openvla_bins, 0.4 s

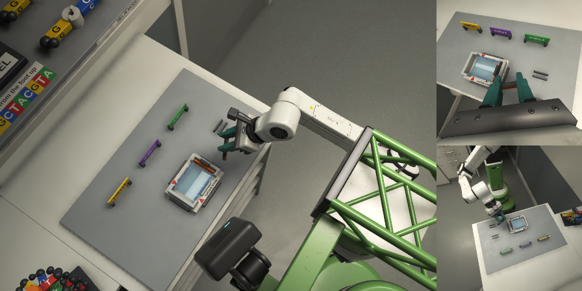R 18 -9 1254, -63 22 74, 12 -92 37, 31. Base. Camera 1303, -1 -38 -93

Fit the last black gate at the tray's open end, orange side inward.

102 154 118 127 106 74 68 128 128 128
